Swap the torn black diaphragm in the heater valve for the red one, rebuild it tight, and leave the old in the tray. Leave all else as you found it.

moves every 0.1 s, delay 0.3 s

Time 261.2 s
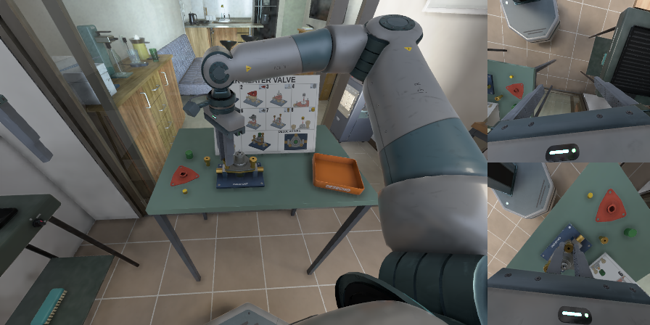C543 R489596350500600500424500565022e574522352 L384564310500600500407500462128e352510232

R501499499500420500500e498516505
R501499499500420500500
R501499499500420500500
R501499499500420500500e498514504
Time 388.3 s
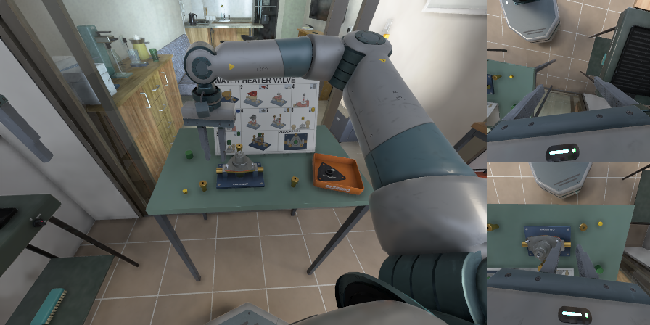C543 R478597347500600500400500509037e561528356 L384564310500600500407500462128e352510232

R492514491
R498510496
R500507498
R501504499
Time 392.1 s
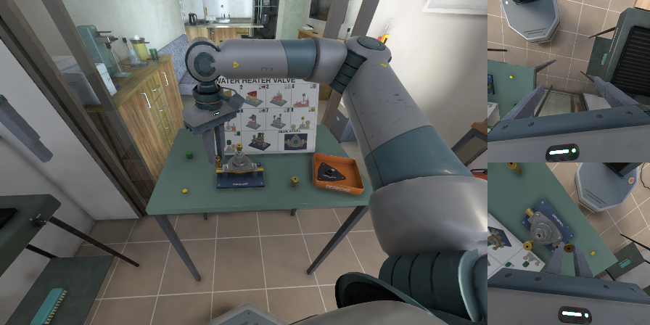C543 R485590348499600500439499421023e570529355 L384564310500600500407500462128e352510232

R504506500500475500500
R502505500
R501502500500495500500
hold
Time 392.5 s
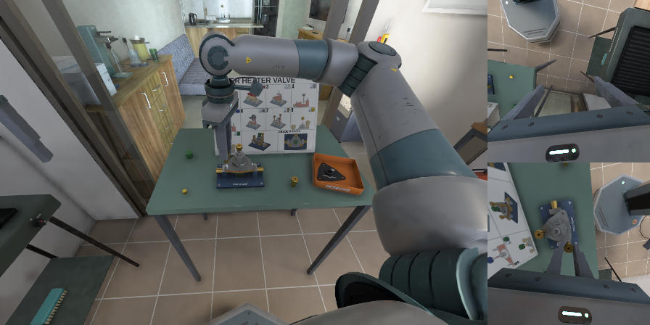C543 R489590350500600500479500402023e574533356 L384564310500600500407500462128e352510232

hold
R501499499
hold
hold
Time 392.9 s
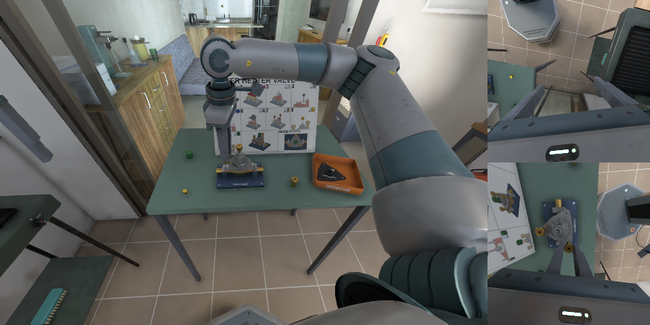C543 R490591350500600500484500401023e574533356 L384564310500600500407500462128e352510232

R501500499
R501501499
R501502499
R501504499
R501505499
R501507499
R501507499
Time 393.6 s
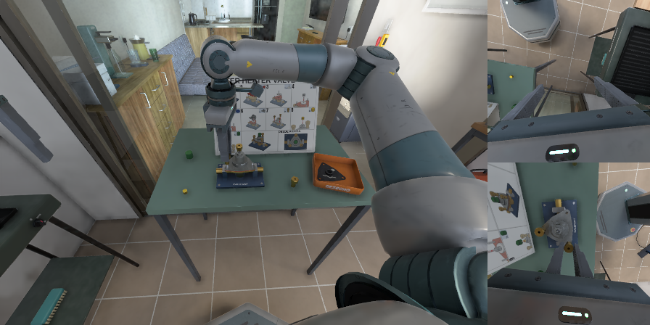C543 R490592350500600500484500401023e574534356 L384564310500600500407500462128e352510232

R501507499
R501507499
R501506499
hold
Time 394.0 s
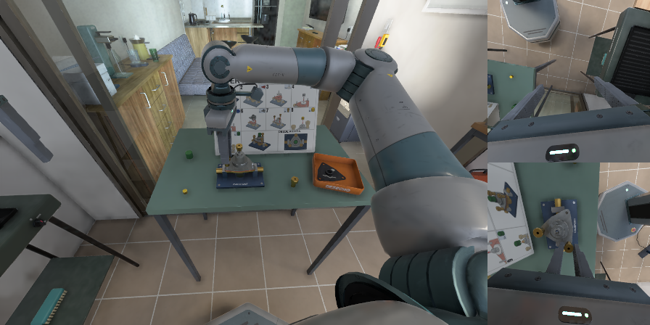C543 R490594350500600500484500401023e574535356 L384564310500600500407500462128e352510232

R501502499
hold
hold
R501500499500524500500e499495499
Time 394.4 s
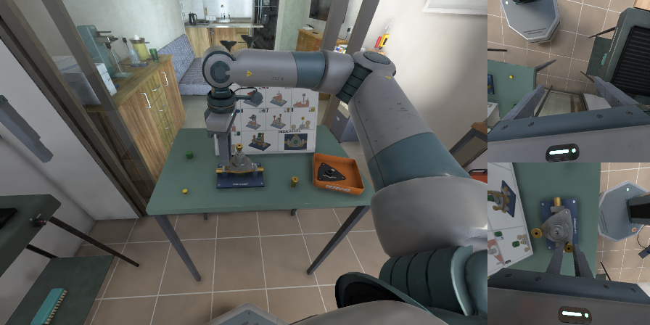C543 R490596350500600500484500401023e574536356 L384564310500600500407500462128e352510232

R501500499500548500500
R501500499500568500500
R501500499500576500500e500487497
R501500499500579500500
R501500499500580500500
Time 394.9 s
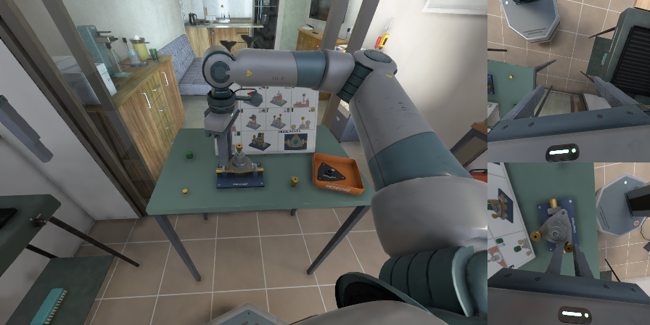C543 R489596350500600500458500409023e574534356 L384564310500600500407500462128e352510232

R501500499500581500500e500487497
R501500499500581500500
R501500499500581500500
R502500499500580500500e500486496
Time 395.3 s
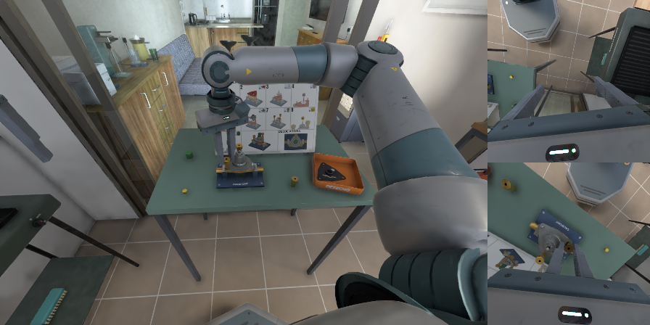C543 R489596350500600500404500471023e574530355 L384564310500600500407500462128e352510232

R501500499500580500500
R501500499500580500500
R501500499500581500500e499484495
R501500499500581500500
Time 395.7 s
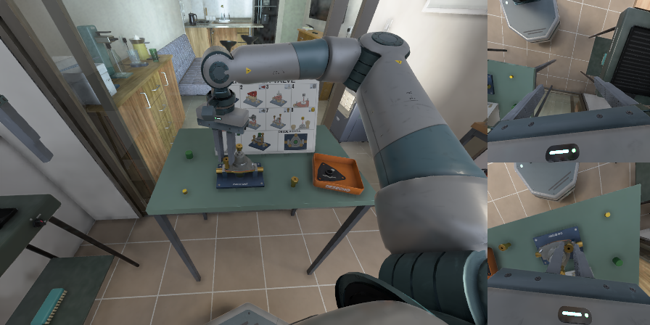C543 R489596350500600500416500554023e574525354 L384564310500600500407500462128e352510232

R501500499500581500500
R501500499500581500500e499483494
R501500499500581500500
R501500499500580500500
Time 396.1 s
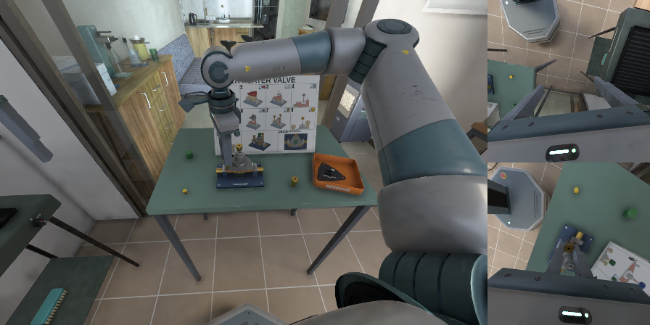C543 R489596350500600500487500599023e574520352 L384564310500600500407500462128e352510232

R501499499500580500500e497481493
R501499499500580500500
R501499499500581500500
R501499499500581500500e495479491
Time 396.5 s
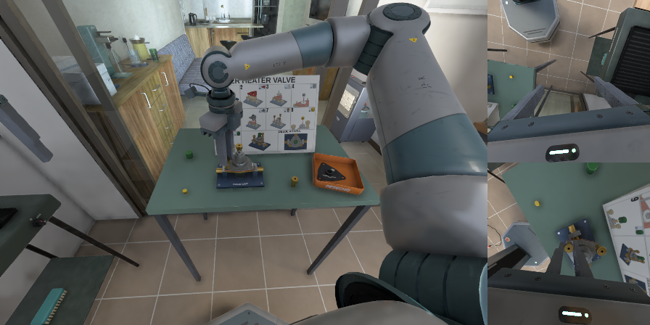C543 R489596350500600500567500575023e573515350 L384564310500600500407500462128e352510232

R501499499500581500500
R501499499500581500500
R501499499500581500500e491477488
R501499499500577500500
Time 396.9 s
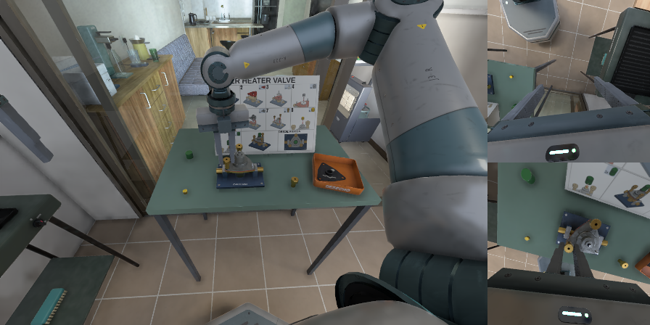C543 R489596350500600500600500498023e572508347 L384564310500600500407500462128e352510232

R501499499500556500500
R501499499500533500500
hold
hold
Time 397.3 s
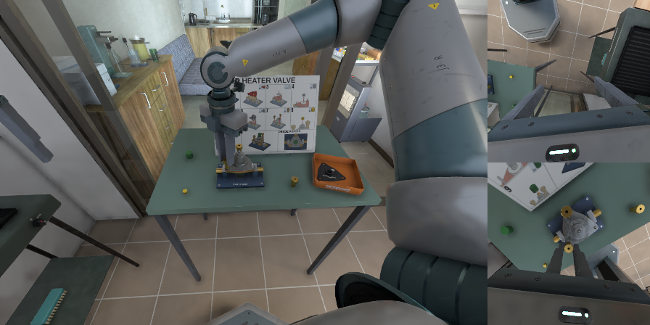C543 R489596350500600500564500424023e570501343 L384564310500600500407500462128e352510232

hold
hold
R501499499500475500510
R501499499501450500509
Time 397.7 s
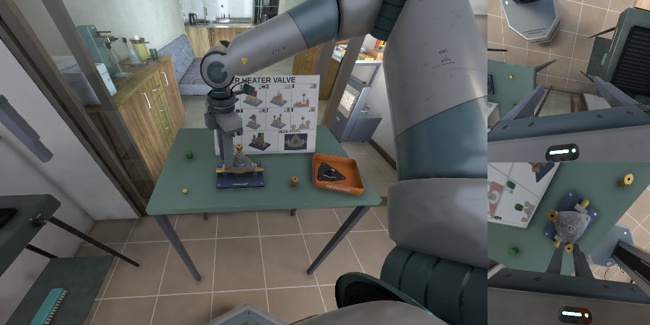C543 R489596350500600500549500413023e570500343 L384564310500600500407500462128e352510232

R501500500501429500500e506523513
R501500500500421500500
R501500500500418500500
R501499499500417500500e505523511
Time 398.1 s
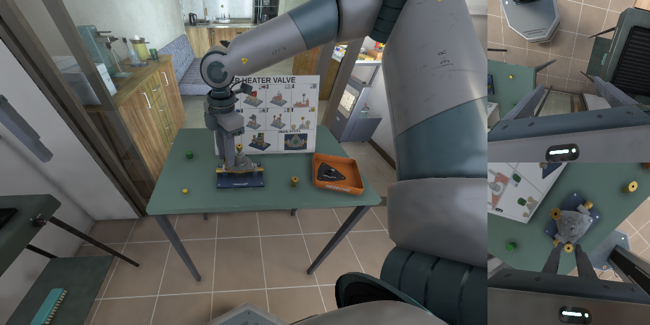C543 R489596349500600500571500430032e571504345 L384564310500600500407500462128e352510232

R501499499500417500500
R501499499500418500500
R501499499500419500500
R501499500500420500500e502522509
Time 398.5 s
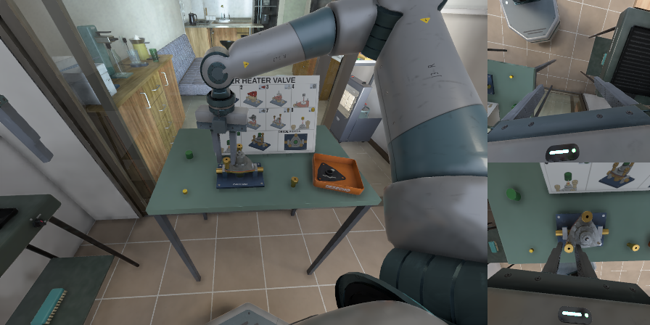C543 R489596349500600500600500510032e573511348 L384564310500600500407500462128e352510232

R501499500500421500500
R501499500500421500500e502517507
R501499499500420500500
R501499499500420500500
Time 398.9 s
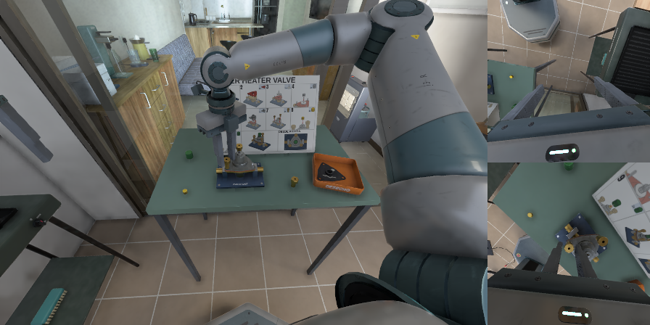C543 R489596350500600500557500582032e574517351 L384564310500600500407500462128e352510232

R501500499500420500500e501518506
R501500499500420500500
R501499499500420500500
R501499499500420500500e499516505
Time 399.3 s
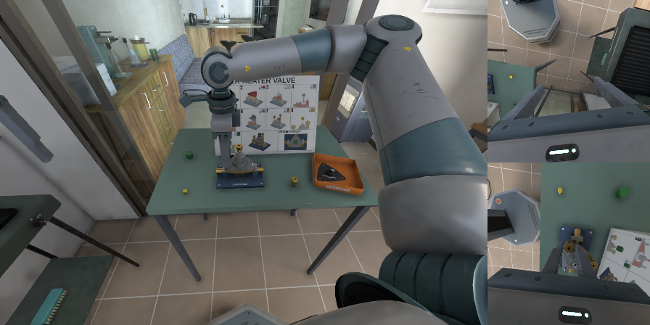C543 R489596350500600500475500597032e574523353 L384564310500600500407500462128e352510232

R501499499500421500500
R501500499500421500500
R501499500500421500500e499514504
R501499500500420500500
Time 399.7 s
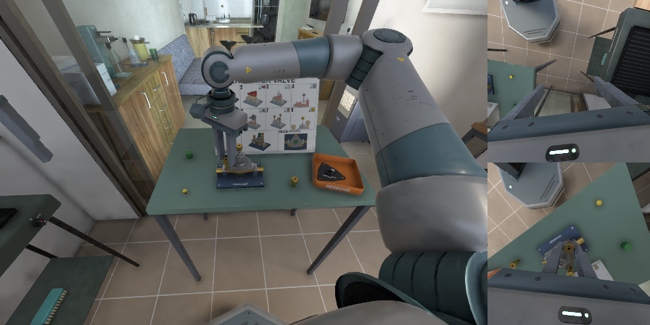C543 R489596349500600500411500545032e574528354 L384564310500600500407500462128e352510232

R501499500500427500500
R501499499500448500500
R501500499500478500468
R501499499500517500500e499495499
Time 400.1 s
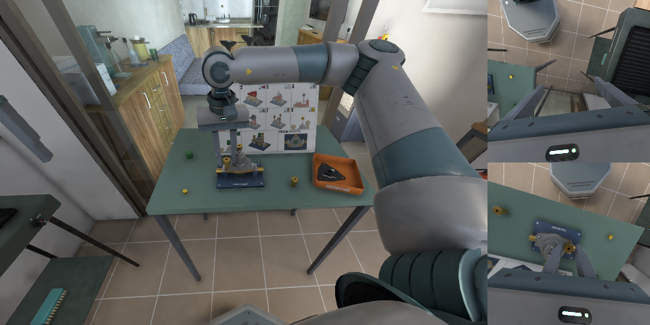C543 R489596350500600500407500462032e574532355 L384564310500600500407500462128e352510232

R501500499500548500500
R501500499500568500500
R501500499500576500500e499488497
R501500499500579500500
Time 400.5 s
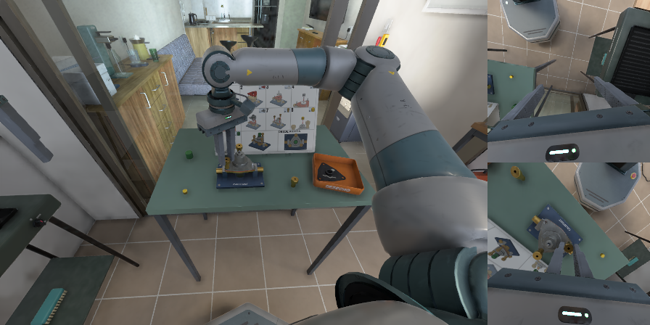C543 R489596350500600500417500444023e574532355 L384564310500600500407500462128e352510232

R501500499500579500500e499485496
R501500499500580500500
R501500499500580500500
R501500499500580500500e498484495
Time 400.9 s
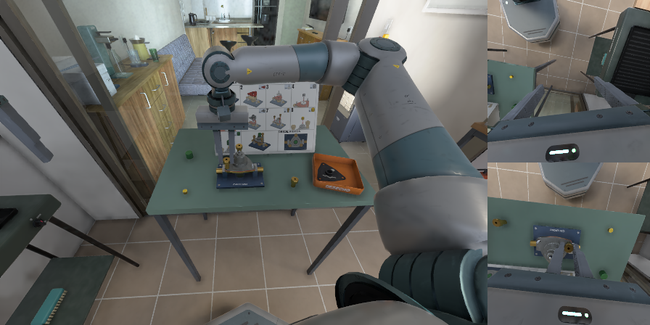C543 R489596350500600500402500520023e575528354 L384564310500600500407500462128e352510232

R501500499500580500500
R501500499500579500500
R501500499500579500500e498484495
R501500499500580500500
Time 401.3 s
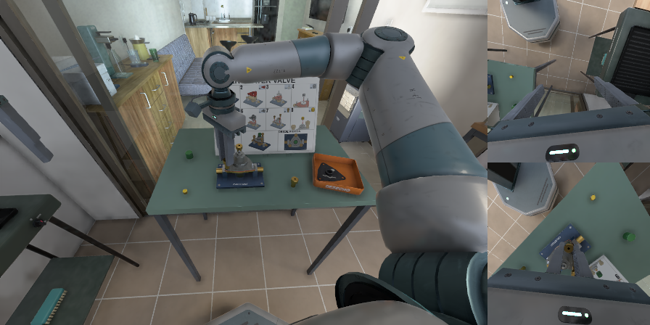C543 R489596350500600500451500587023e574523353 L384564310500600500407500462128e352510232

R501500499500580500500e497480493
R501500499500580501500
R501500499500580501500
R501500499500580501500
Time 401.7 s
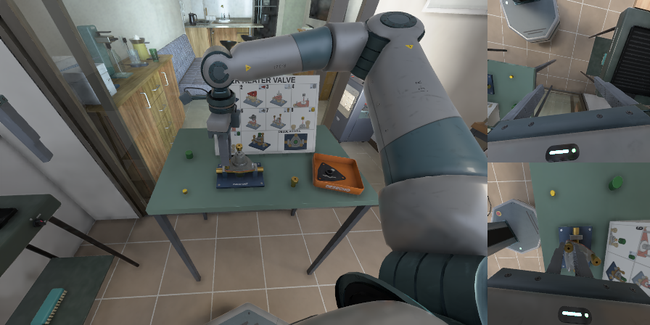C543 R489596350500600500533500594023e574518351 L384564310500600500407500462128e352510232

R501500499500581501500e495481492
R501500499500582501500
R501500499500584501500
R501500499500584501500e493477489
